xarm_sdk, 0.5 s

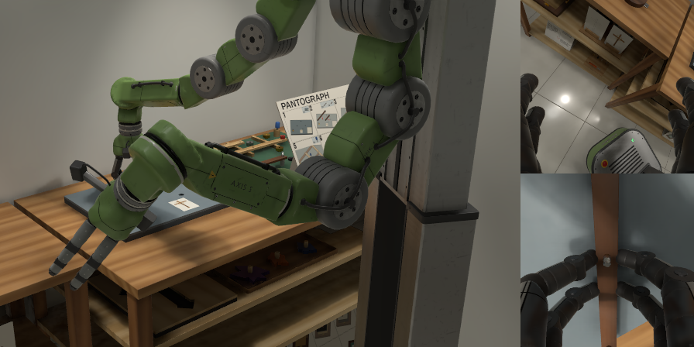R 413 -589 48, 0 -1 -100, 98 -19 0, 14, tips 18 -15 146, 18 15 146, -18 15 146, -18 -15 146. L 521 192 292, 41 -55 -73, -52 -80 31, 126, tips 18 74 147, 18 -74 147, -18 -74 147, -18 74 147. Base. Camera 507 1206 809, -22 -90 -38, -97 23 2
right.set_servo_cartesian([413.5, -588.8, 47.9, 180.0, 0.5, 79.1])
right.set_gripper_position(92)
right.move_thumb(18.5, -14.6, 145.7)
right.move_index(18.4, 15.1, 145.6)
right.move_middle(-18.4, 14.8, 145.7)
right.move_ring(-18.4, -14.9, 145.6)
left.set_servo_cartesian([521.3, 192.1, 291.8, 156.9, -37.5, -18.4])
left.set_gripper_position(850)
left.move_thumb(18.4, 74.0, 146.6)
left.move_index(18.4, -74.1, 146.5)
left.move_middle(-18.4, -74.1, 146.5)
left.move_ring(-18.4, 74.1, 146.5)
base.move(0.0, 0.0, 0.0)

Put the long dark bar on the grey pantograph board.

right.set_servo_cartesian([413.3, -588.4, 44.9, 179.9, 0.4, 79.1])
right.set_gripper_position(111)
right.move_thumb(18.4, -15.6, 145.7)
right.move_index(18.4, 16.2, 145.6)
right.move_middle(-18.4, 15.9, 145.8)
right.move_ring(-18.4, -16.0, 145.6)
left.set_servo_cartesian([521.3, 192.4, 291.6, 156.9, -37.5, -18.4])
base.move(-0.1, 0.0, 0.0)
